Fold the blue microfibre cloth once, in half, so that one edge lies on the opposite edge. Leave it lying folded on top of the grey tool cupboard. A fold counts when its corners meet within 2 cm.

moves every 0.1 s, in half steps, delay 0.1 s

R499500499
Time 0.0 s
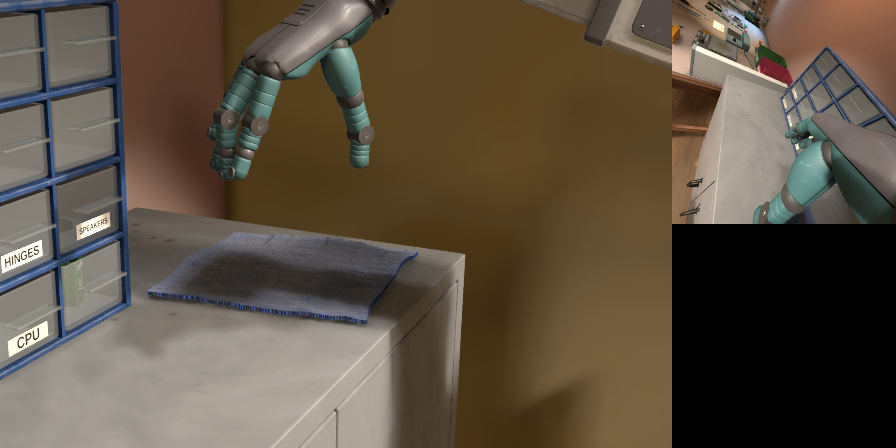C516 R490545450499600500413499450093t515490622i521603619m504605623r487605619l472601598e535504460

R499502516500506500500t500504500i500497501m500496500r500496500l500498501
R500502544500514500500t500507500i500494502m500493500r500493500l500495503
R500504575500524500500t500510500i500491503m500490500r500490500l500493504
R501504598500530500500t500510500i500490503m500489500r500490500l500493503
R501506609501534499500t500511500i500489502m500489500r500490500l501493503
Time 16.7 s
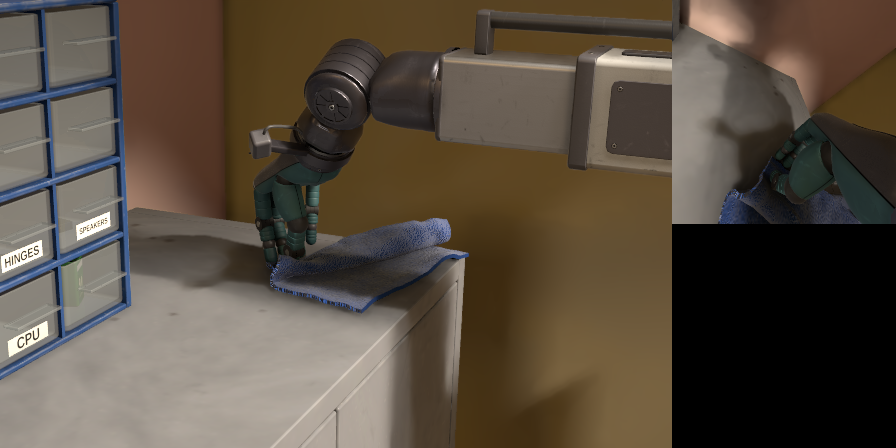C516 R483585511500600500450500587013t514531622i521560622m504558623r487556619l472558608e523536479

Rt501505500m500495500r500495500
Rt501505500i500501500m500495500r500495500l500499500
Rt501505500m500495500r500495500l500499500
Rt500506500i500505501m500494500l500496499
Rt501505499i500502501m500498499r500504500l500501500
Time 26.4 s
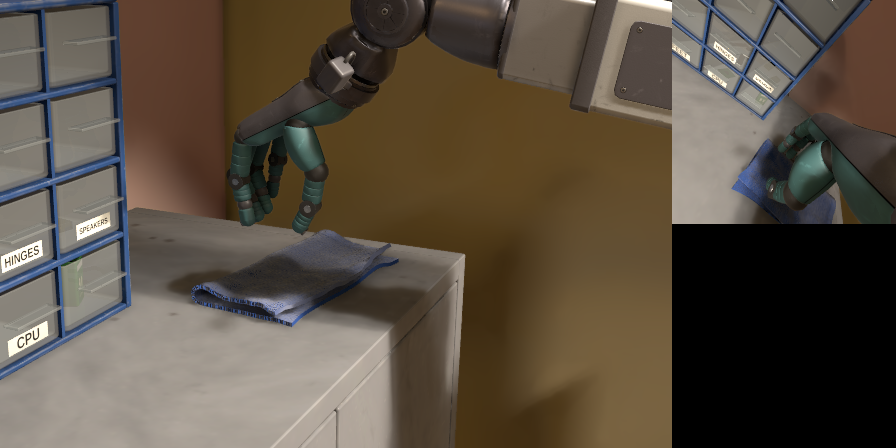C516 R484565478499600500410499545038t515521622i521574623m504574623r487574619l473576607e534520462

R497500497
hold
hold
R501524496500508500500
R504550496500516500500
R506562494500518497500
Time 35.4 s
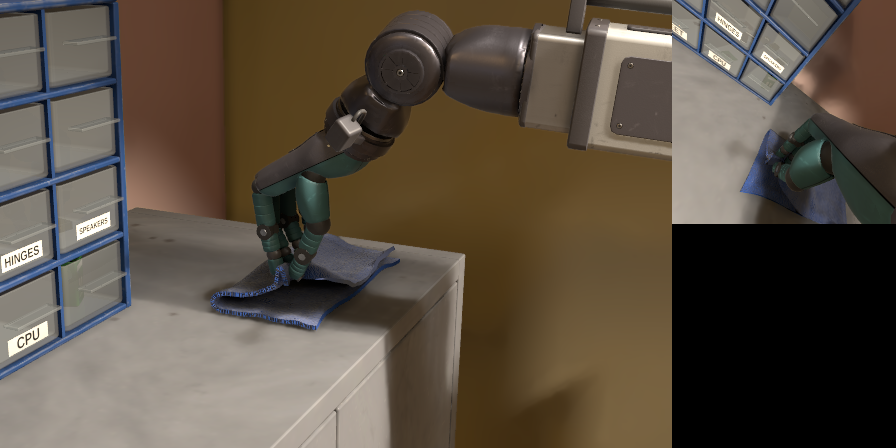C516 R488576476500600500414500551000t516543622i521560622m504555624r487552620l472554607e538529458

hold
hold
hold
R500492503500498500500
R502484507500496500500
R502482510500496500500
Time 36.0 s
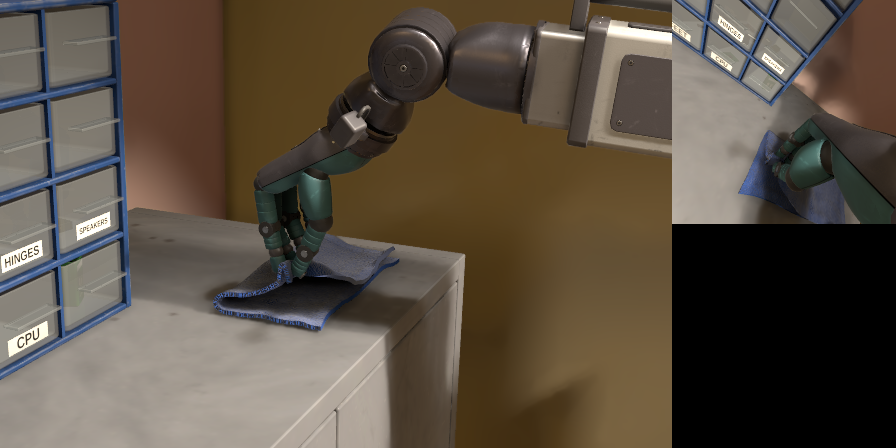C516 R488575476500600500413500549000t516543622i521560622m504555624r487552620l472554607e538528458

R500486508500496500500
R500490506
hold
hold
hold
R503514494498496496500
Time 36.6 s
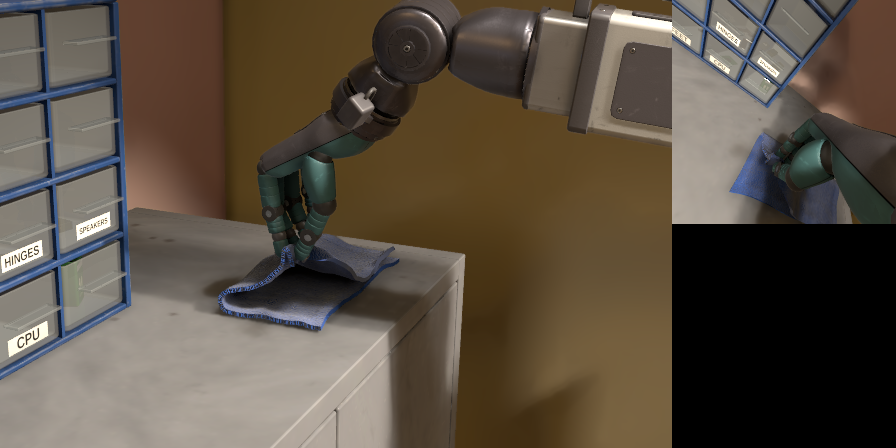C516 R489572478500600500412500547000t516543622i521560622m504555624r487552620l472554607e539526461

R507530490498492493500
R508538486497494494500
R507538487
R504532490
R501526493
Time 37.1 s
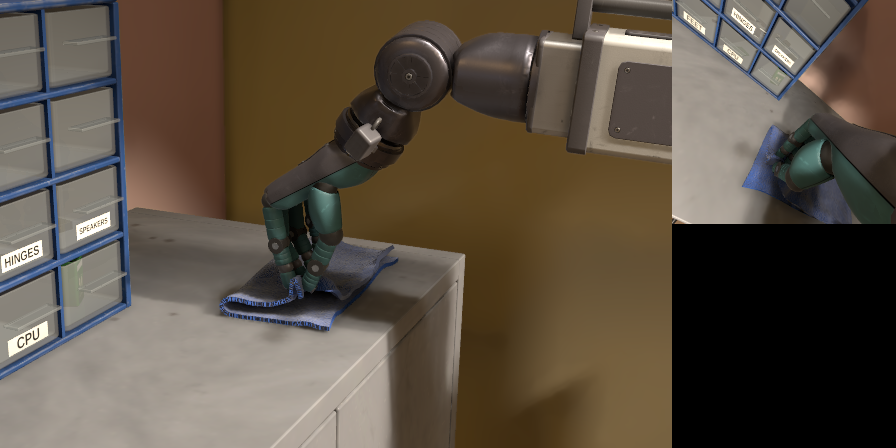C516 R491580475503600498410504544000t516543622i521560622m504555624r487552620l472554607e539530460

R501524496
R500520497
R499512499
R499506499
hold
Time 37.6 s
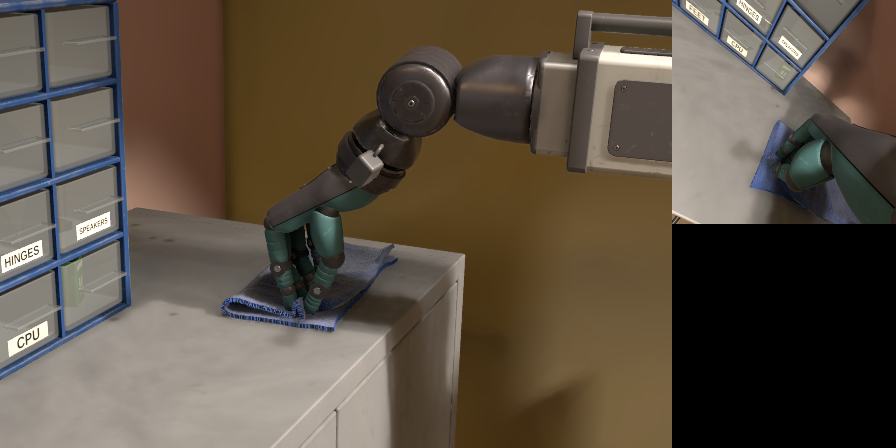C516 R491584475503600498410503544000t516543622i521560622m504555624r487552620l472554607e540535459

hold
Rt501519491
Rt500509495i500498500m500498498r500506501l499506501
Rt499491499i500508501m500511500r500516501l499513501
Rt499478500i500515501m500518499r500523500l500521500
Rt499476500i500515500m500517499r501519500l500515500
Ri500513499m500517499r501510499l501510499
Rt500493500i500509498m500513499r500504499l501505499
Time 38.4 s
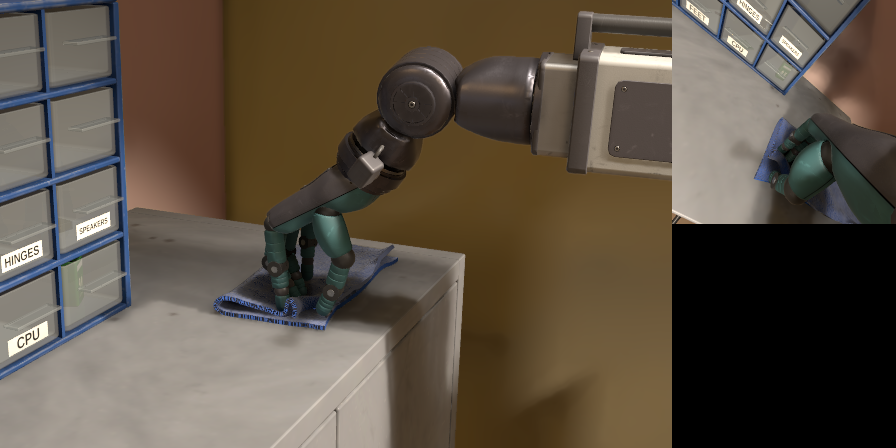C516 R491585475503600498410503544030t515525622i521572624m504569623r487573620l471573608e540535459

Rt500498500m500510500
hold
Rt500501500i499500500m500503501l500501500
Ri500499501m500501501
Ri500498501m500500501
Ri500497501m500499501
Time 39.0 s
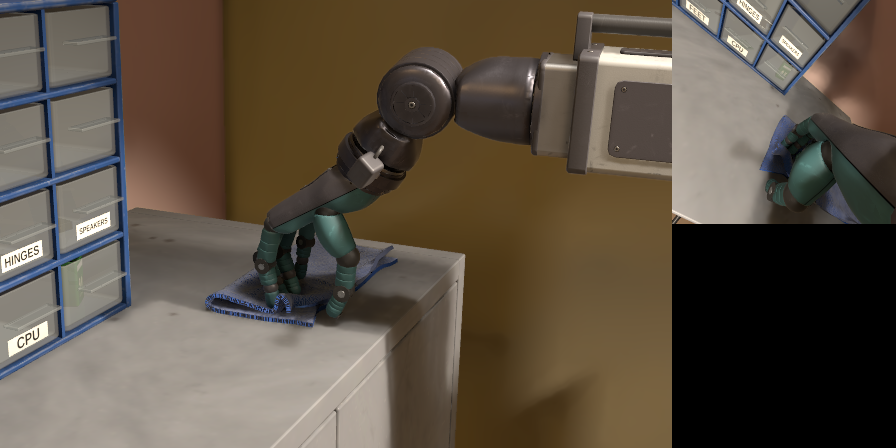C516 R491585475503600498410503544047t515519622i521581622m504581622r487577619l472578607e540535459

R499498499t500501500m500501500r500498500l500498500
R499482499t500504500i500494500m500497500r500495500l500495501
R499464499i500495500m500493500l500495501
R499456499t500504500i500495500m500490500r500496500
R499458499t500503500i500495500m500496500
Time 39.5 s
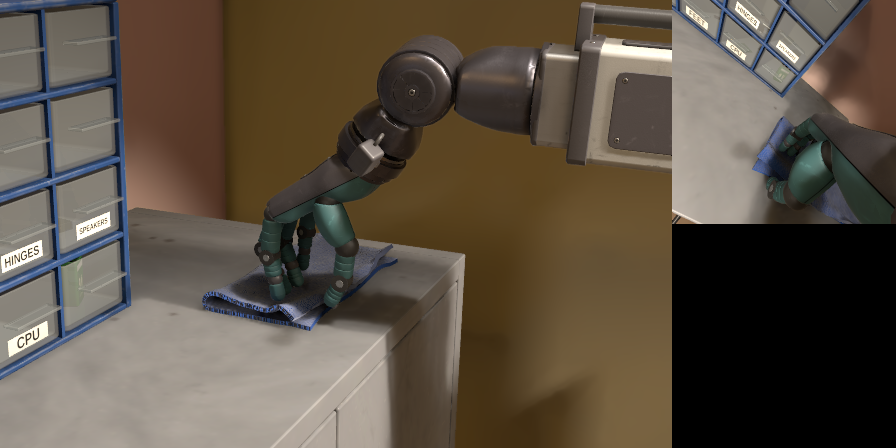C516 R491581475503600498410504544039t515522622i521575623m504577623r487573619l472574608e540532459

R496474499t500499500i500499500m500501500r500498500l500499500
R496488499t500505499i500497500m500499500
R499498499t500501500i500499500m500499500l500501500
Rt500502500i500498500m500499500l500501500
Rt500508498i500495499m500498499r500501500
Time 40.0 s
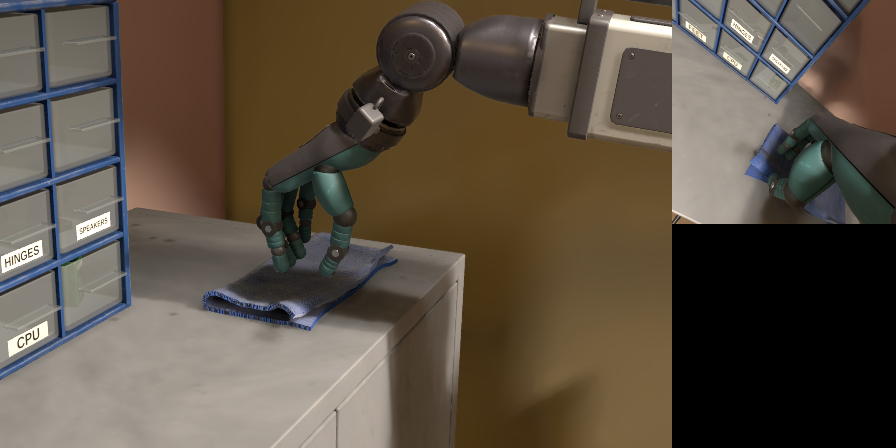C516 R491575475503600498410504544030t515526621i521570623m504572623r487570619l472572608e540527459

Rt499500500i500499500m500501500l500499500
R497502497t500499500i500499500m500499500r500499500l500501500
R493506487497510494500t500498501m500497500r500497500l500497500
R487510476495518487500t501503500m500500501
R488520475494520486500t500499500m500500501r500499500l501500500
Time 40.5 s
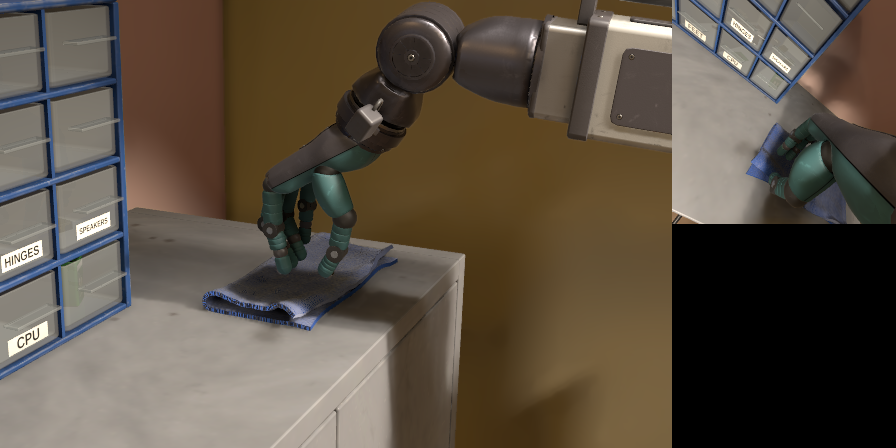C516 R491575474504600497411505546027t515527621i521568623m504570622r487569619l472573608e539527459

R494530478494516489500t500499500m500498500l500499500
R504534482496510493500t500505499i500497500m500498499l500499500
R510532484t500500501i500500501m500498500l500501500
R511528488t500503500i500499500m500499500r500497500l500499500
R508522494t500497501i500501500r501500500l500499500
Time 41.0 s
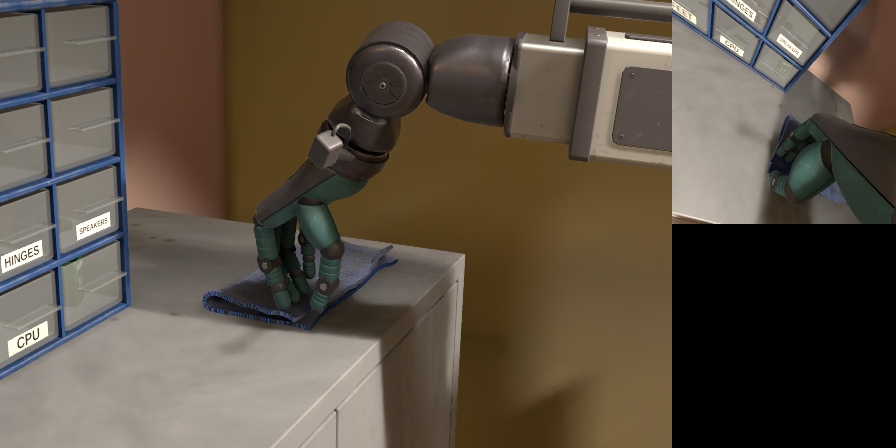C516 R491582468512599492418514556022t515530621i521567623m504568622r487568619l472570608e534531454

R504512496r500501500l500499500
hold
Ri501501500
hold
Rm500501501
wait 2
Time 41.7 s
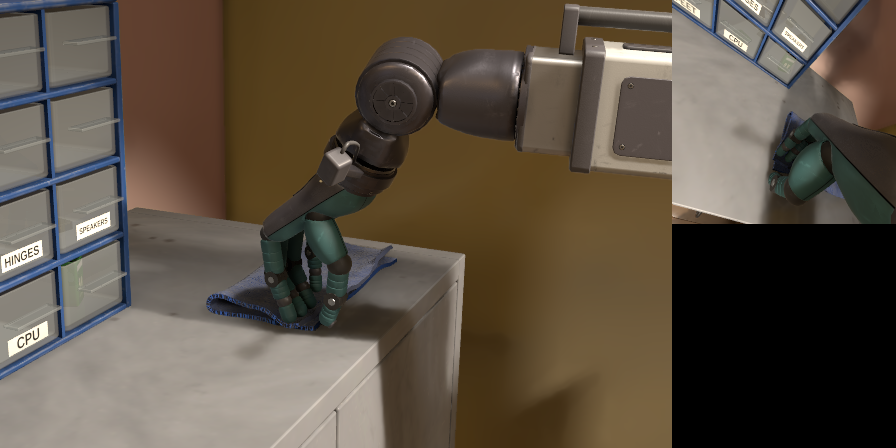C516 R492584468511599493418513556025t515528622i521567623m504567622r487568619l472570608e535533453

R500478500
R502452504499498499500m500501501
R512440531500494500500
R525446560500490500500
R534466586499488499500
R539484598499486499500
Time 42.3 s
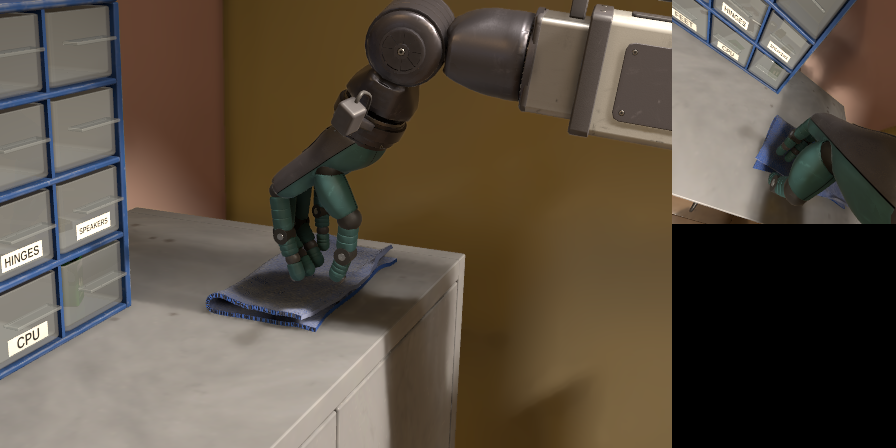C516 R495574474511599493416513553026t515528622i522568623m504568623r487568619l472570608e538525459

R542494604500484500500
R543496602500484500500
R543496602501484499500
R540496600501486499500
R533496581501488501500
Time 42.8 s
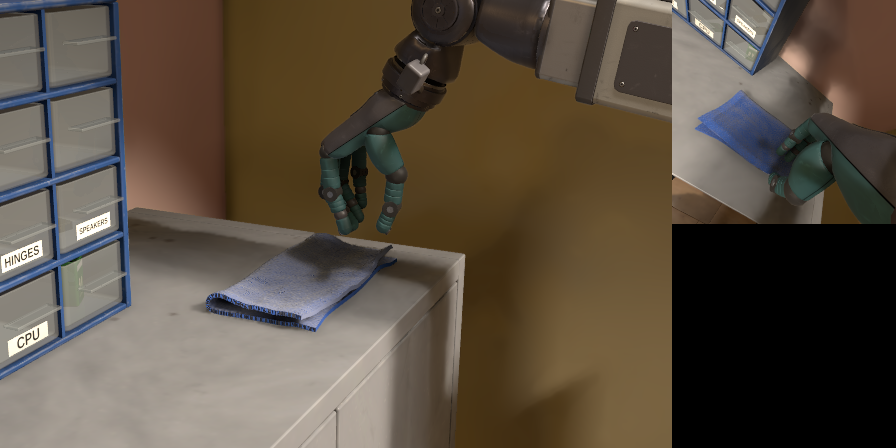C516 R506571500513599494410514540026t515528622i522568623m504568623r487568619l472570608e548522483

R524496559501492501500
R512498531501496499500
R503500511501498499500
R500500500
hold
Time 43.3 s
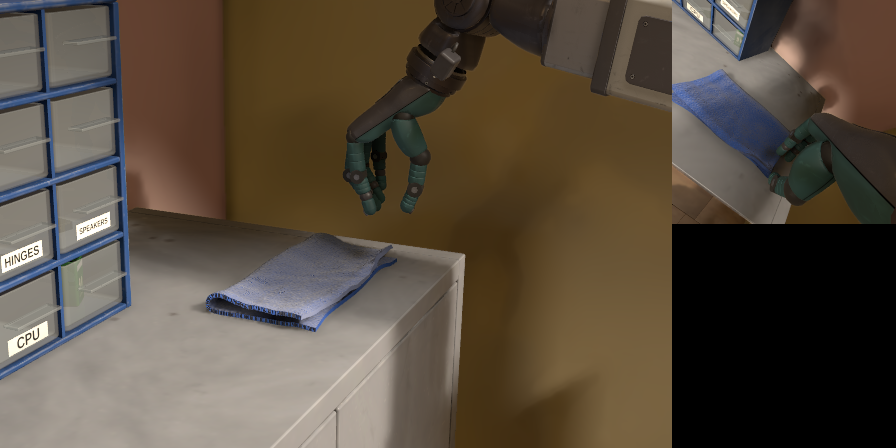C516 R512571514513599495407514534026t515528622i522568623m504568623r487568619l472570608e552522495

hold
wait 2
R493520496500504500500
R490538496500506500500
R494548494
R504546493500502500500
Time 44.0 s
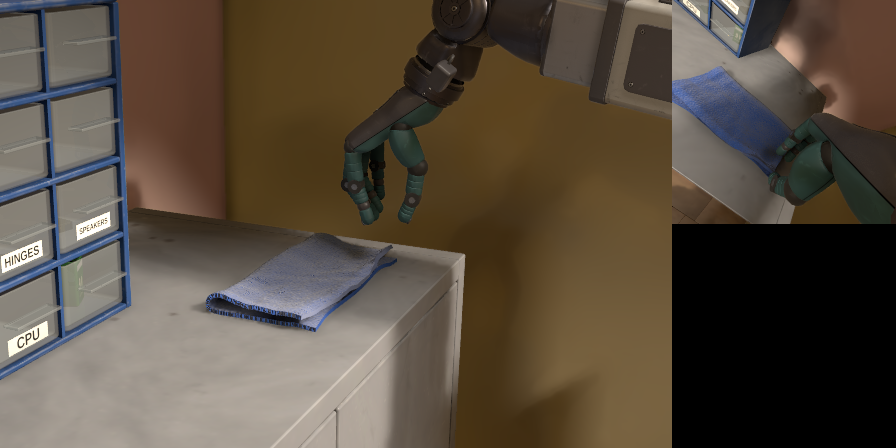C516 R511575514513599495408514536026t515528622i522568623m504568623r487568619l472570608e551525494

R513538490500502500500
R517530491
R515522493
R511516494
R504510496i499500500
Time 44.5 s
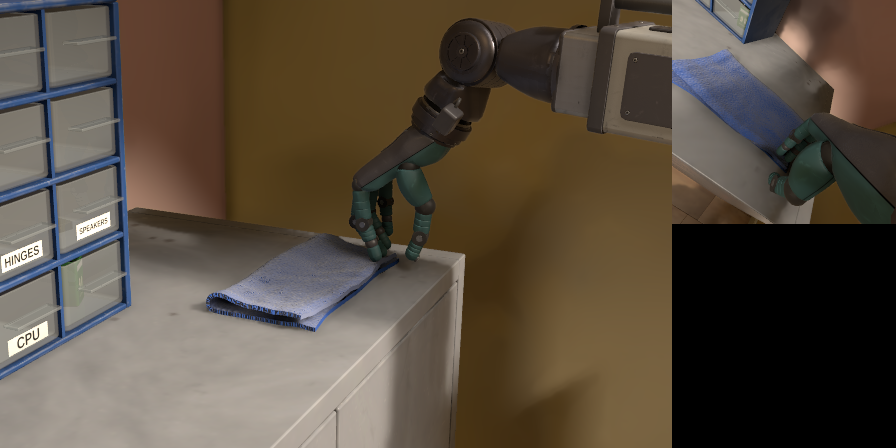C516 R514584512513599494408514537026t515528622i522568623m504568623r487568619l472570608e554532492

Ri499499500
hold
R501508499m500501500
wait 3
R501480499i500501500m500502501
R497454494
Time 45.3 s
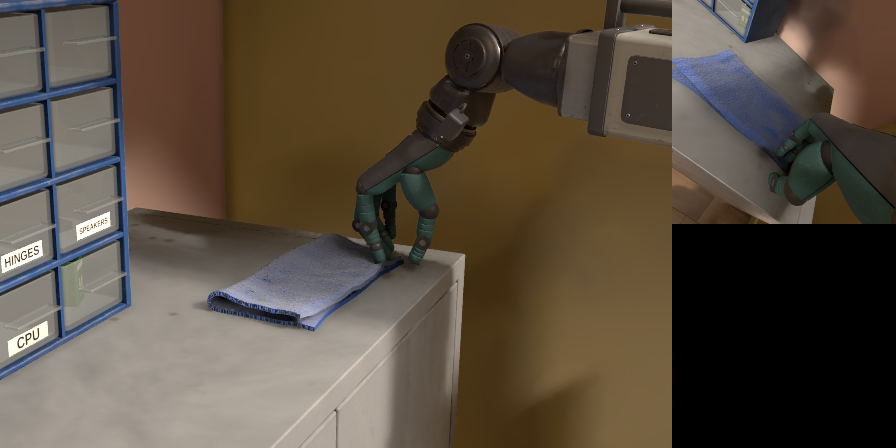C516 R515585512512599495408513537024t515528622i521567623m504567622r487568619l472570608e555533492

R480432483501498501500m500501501
R461428466504498507500
R442440448505496513500m500499500
R432456438505496515500
R441470446505496513500
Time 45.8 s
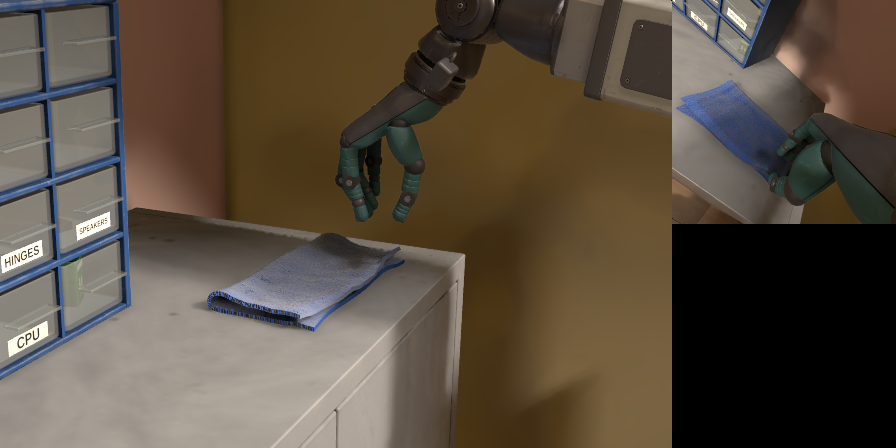C516 R508570506508600497407508536026t515528622i521568623m504568623r487568619l472570608e552522487

R457480461504498510500
R474488478502498507500
hold
R496500496
hold
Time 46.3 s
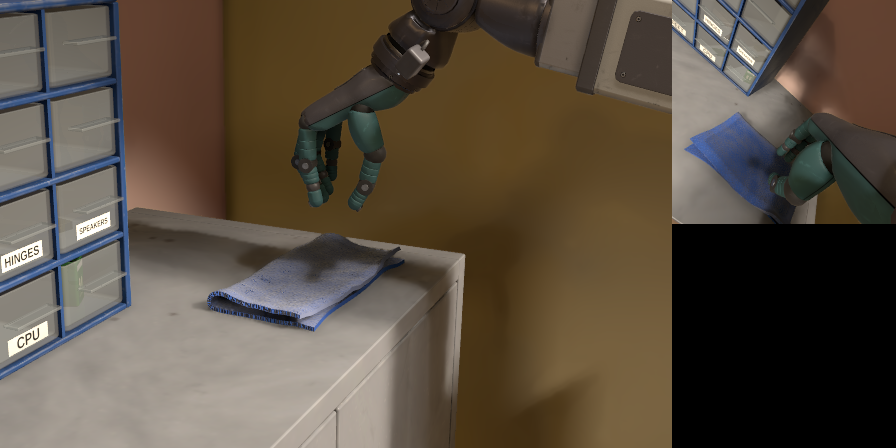C516 R498565497500600500406500534025t515528622i521568623m504568623r487568619l472570608e547520479

R499500499
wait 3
R514510511498504496500
R530520523497508492500
R543528533495510487500
R549532536494510486500
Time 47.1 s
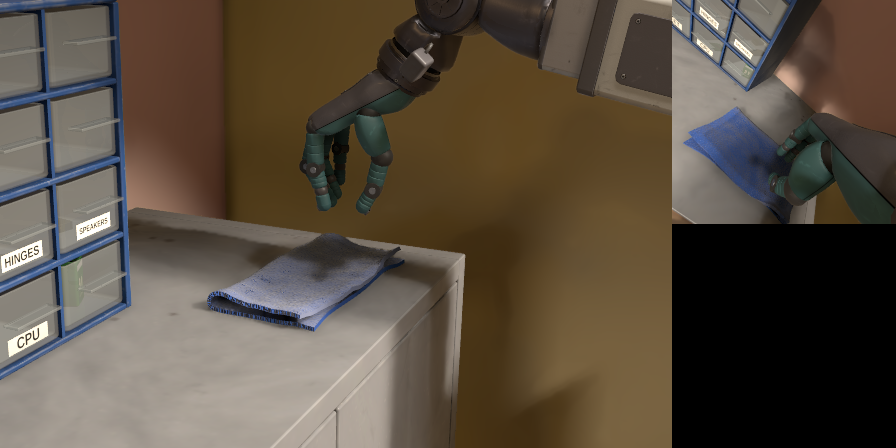C516 R501567500503600499407503537025t515527622i521568623m504568623r487568619l472570608e548521481

R552534538493512485500
R550534537494512486500
R543536533495510487500
R535538525497506489500
R521540512498504493500
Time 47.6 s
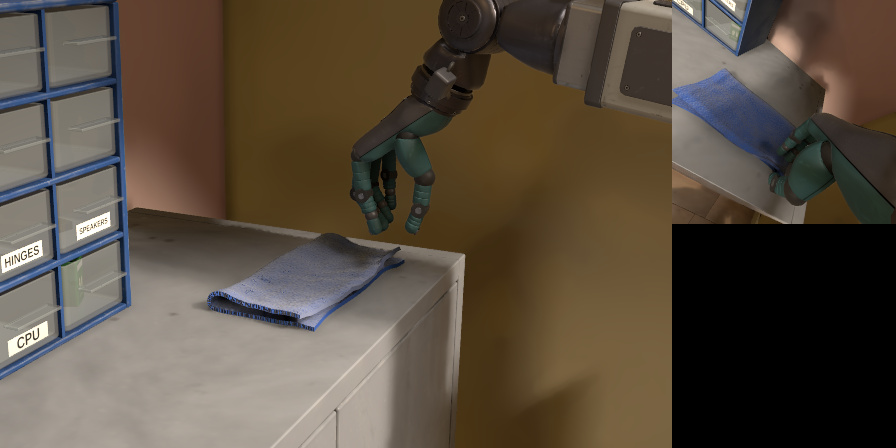C516 R514576509514599492412516545025t515527622i521568623m504568623r487568619l472570608e554526489

R510538501
R504532496
R503522497
R501512496
R500508497
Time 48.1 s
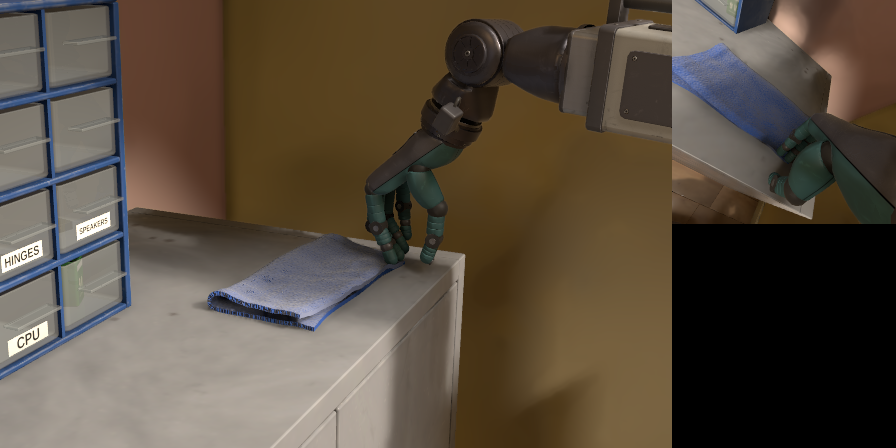C516 R518584511516598491413519546025t515527622i521568623m504567623r487568619l472570608e555532490

Ri501500500
Rm500502501
hold
Rm500503501
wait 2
R500484497t500498500i500505501m499507502r500502500l500503500
R498462496
R488440489500498500500t500498500i500504500m499506501
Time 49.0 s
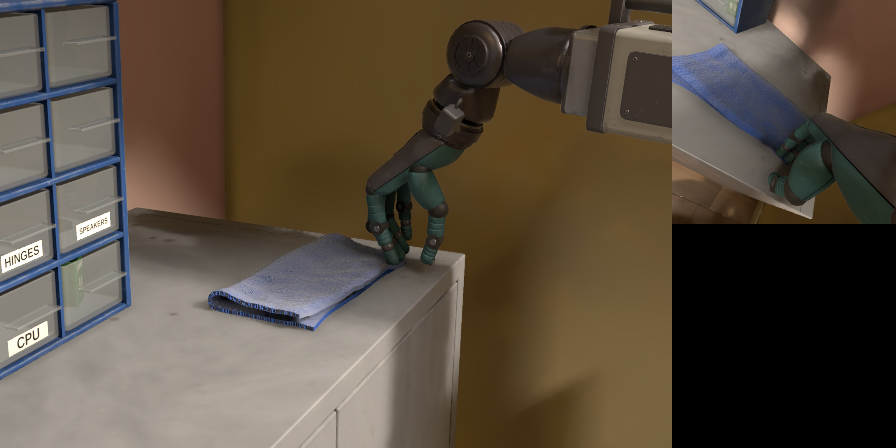C516 R518583511516598491413518547026t515527622i521568623m504568623r487569619l472571608e556531490

R474426478503496506500i500500499m500500499
R455434463504494510500m501498499
R441450452506492514500i500499500
R432460446507490515500m500498500
R437464448506490517500
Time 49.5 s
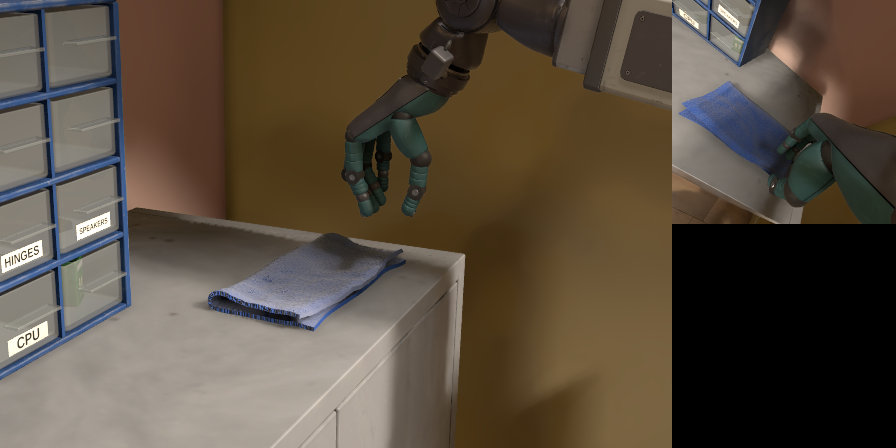C516 R510568504511599495411512543031t515525622i521571623m504571623r487570619l472573608e551520484

R450472457506492514500
R465480470504494510500
R480488483
R490496493500498503500
hold
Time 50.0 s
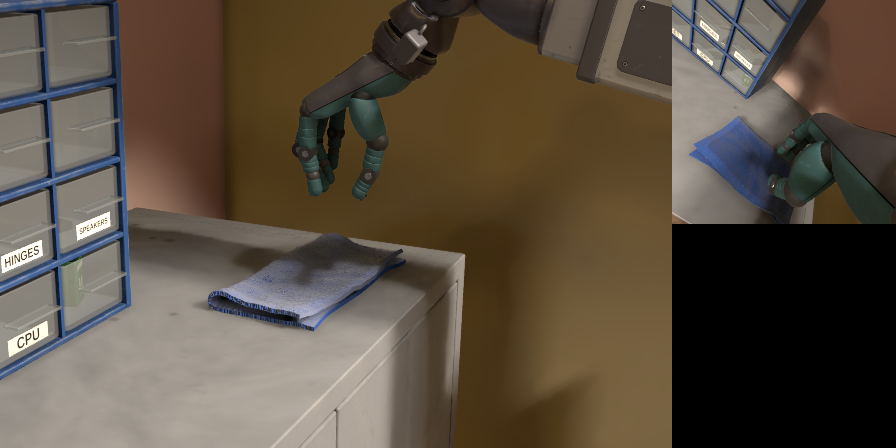C516 R498561495501600500408501538030t515525622i521570623m504570623r487570619l472573608e546517477

R499500499
hold
hold
R494510478499500499500t500502500i500497500m500499500r500498500l500499500
R491522458498500496500t501508498i500494499m500497499l500497500
R489530442498500493500t500502500i500498500m500499500l501500500
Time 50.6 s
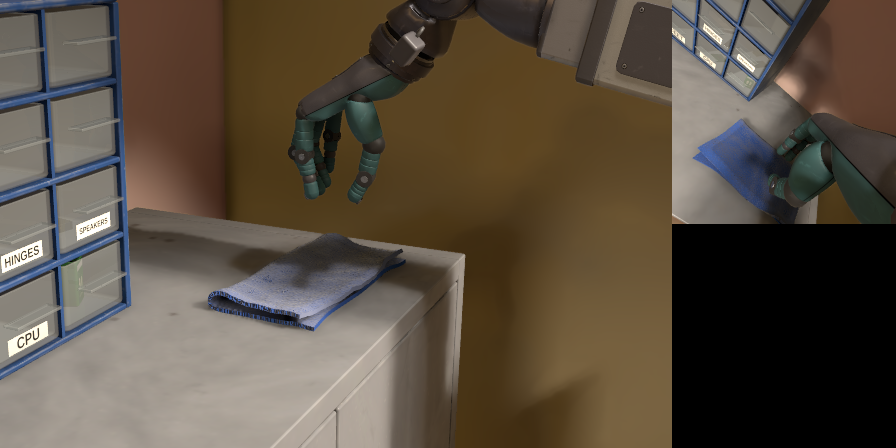C516 R497562492501600499407501538028t515526622i521569623m504569623r487569619l472572608e546517476

R487534435497500492500m500499500l500498500
R487534432497500492500l500499500
R487534432497500492500
R487534432496500490500
R486536434496500490500
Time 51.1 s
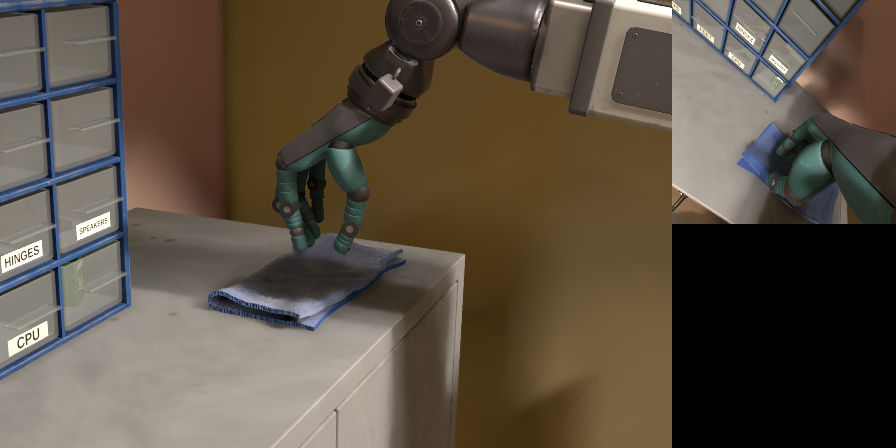C516 R494571476508600497408509538025t515528622i521568623m504568623r487568619l472570608e541523464

R487538444
R493540455498500496500
R501540473
R507538487499500499500
R506530494
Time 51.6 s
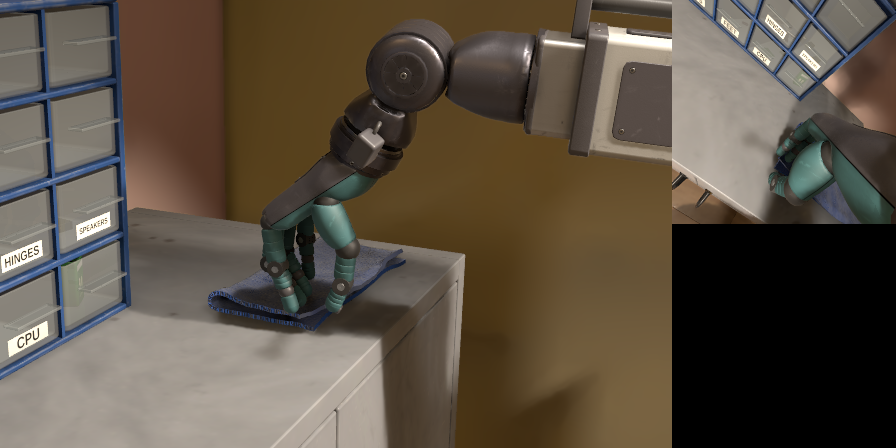C516 R493581465513599495408514538025t515528622i521568623m504568623r487568619l472570608e537530454

R503522497
R501512499
R501508499
hold
hold
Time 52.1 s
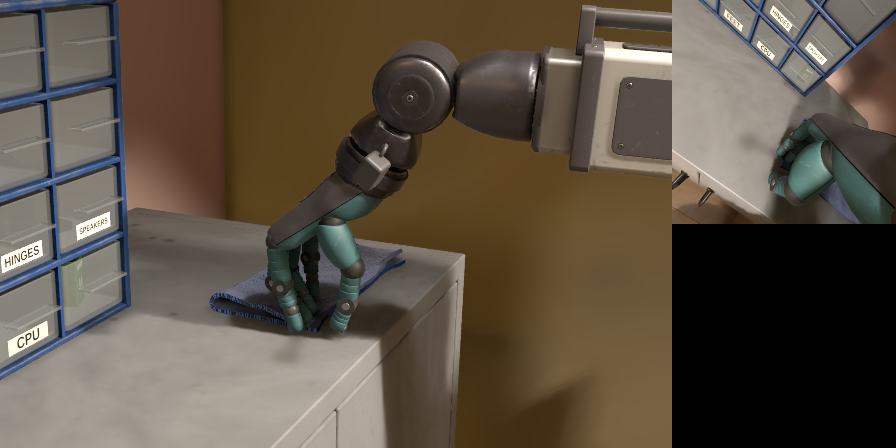C516 R494585464512599495408513537024t515528622i521568623m504566622r487568619l472570608e539533454

hold
Rm500502502
hold
Rm500503502
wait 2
R500484497t500497500i500502500m501507502r500503501l500502500
R500460500t500499500i500501500m501506502r500502501l500501500
R499436513499500501500t500496500i500504500m501508501r500504500l500504500
R496422530502498504500t500493500i500507500m500505499r500506500l500506499
R497422550503498508500t500490500i500510500m499507499r500509499l500509499
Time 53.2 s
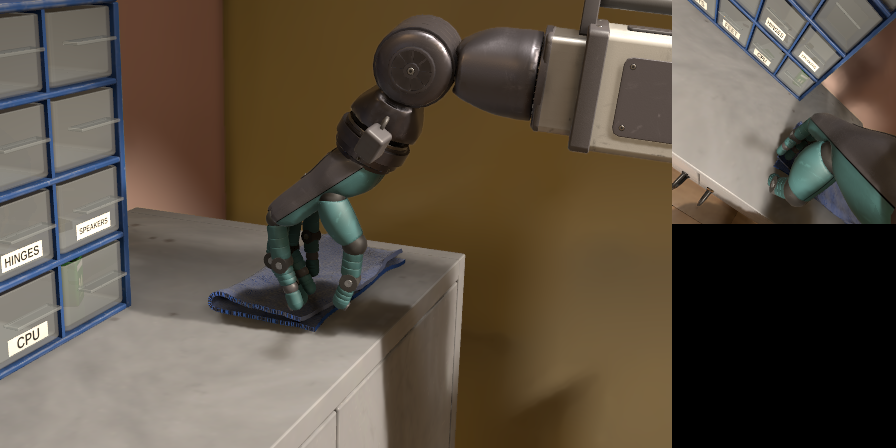C516 R494577465512599495408513537030t515526622i521569623m505573624r487571620l472572608e539527455

R496428562504498510500t500489500i500511500m499508499r500510500l500509498
R496434568504496510500t500490500i500510500m499508500r500510500l500509498
R496438565504496510500
R497450552504498510500m500503500
R498466537503498508500
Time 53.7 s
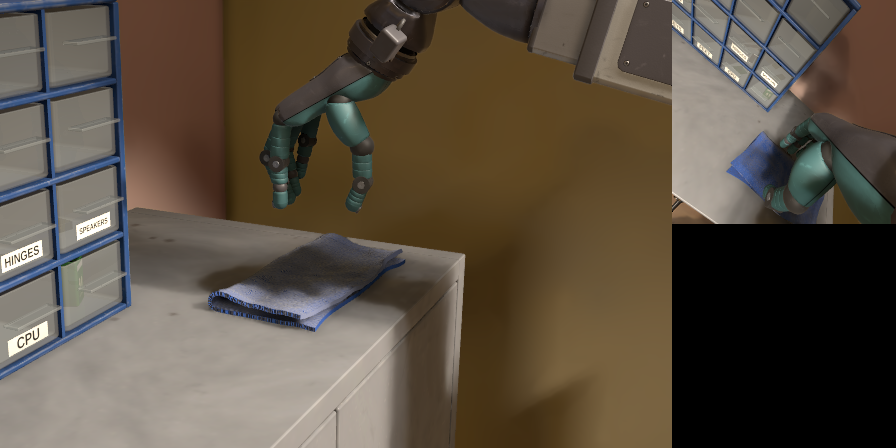C516 R493559481504600498406504535058t515512622i521585623m504584623r487585620l472585606e541514466

R498482520l500501500
R497494506
R499498501
hold
R499500499
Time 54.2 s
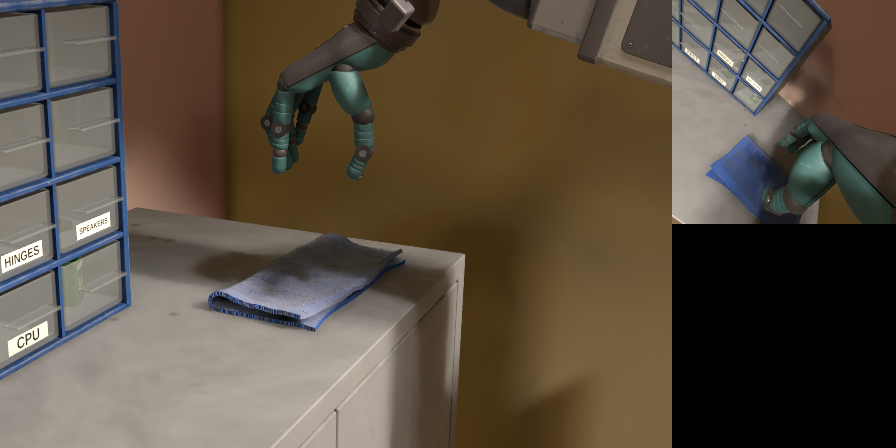C516 R493554486500600500406500534060t515510622i521586623m504585623r487586620l472586605e543511471

hold
hold
hold
hold
hold
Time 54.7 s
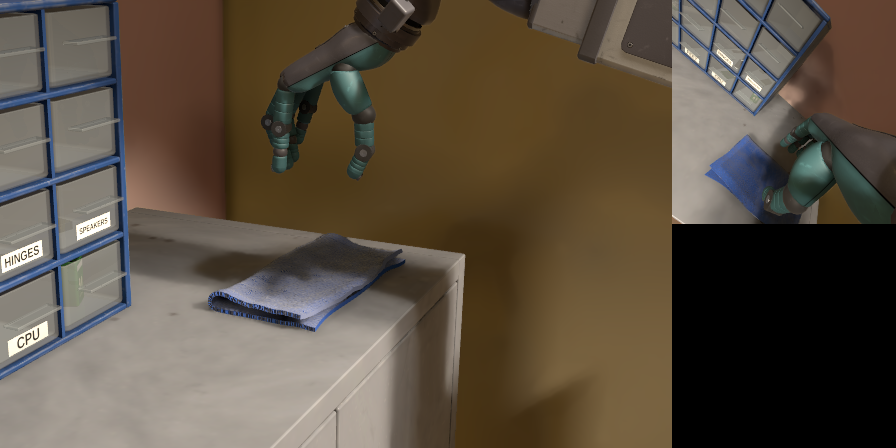C516 R493554486500600500406500534060t515510622i521586623m504585623r487586620l472586605e543511471

hold
hold
hold
hold
hold
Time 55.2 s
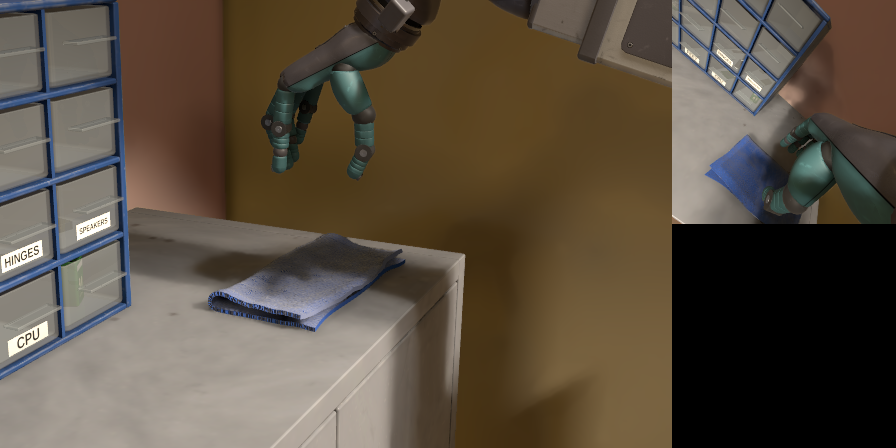C516 R493554486500600500406500534060t515510622i521586623m504585623r487586620l472586605e543511471

done
